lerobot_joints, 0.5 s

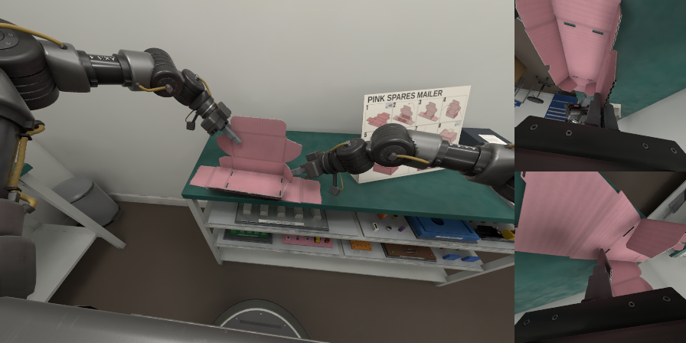R joints 90 39 -96 110 -38 -7 114, 567 -76 46, 32 65 -69, -74 63 26, 0. L joints 117 29 -126 85 -27 45 75, 606 125 143, -4 -64 -77, 100 -7 0, 2. Torso joints 587. Base. Head 6 46. Camera 130 8 484, 70 8 -71, 11 -99 0
{"right_j1.pos": 89.6, "right_j2.pos": 39.0, "right_j3.pos": -96.0, "right_j4.pos": 110.4, "right_j5.pos": -37.8, "right_j6.pos": -6.7, "right_j7.pos": 113.8, "right_grip.pos": 0, "left_j1.pos": 117.1, "left_j2.pos": 29.4, "left_j3.pos": -126.0, "left_j4.pos": 85.0, "left_j5.pos": -26.7, "left_j6.pos": 45.2, "left_j7.pos": 74.8, "left_grip.pos": 2, "t1.pos": 586.7, "forward.pos": 0.0, "left.pos": 0.0, "turn_left.pos": 0.0, "pan.pos": 6.1, "tilt.pos": 45.6}

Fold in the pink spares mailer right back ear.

{"right_j1.pos": 90.6, "right_j2.pos": 27.7, "right_j3.pos": -97.3, "right_j4.pos": 114.7, "right_j5.pos": -43.5, "right_j6.pos": -32.0, "right_j7.pos": 145.5, "right_grip.pos": 0, "left_j1.pos": 116.6, "left_j2.pos": 29.4, "left_j3.pos": -126.0, "left_j4.pos": 85.1, "left_j5.pos": -26.7, "left_j6.pos": 44.8, "left_j7.pos": 75.2, "left_grip.pos": 0, "t1.pos": 587.0, "forward.pos": 0.0, "left.pos": 0.0, "turn_left.pos": 0.0, "pan.pos": 6.1, "tilt.pos": 45.6}
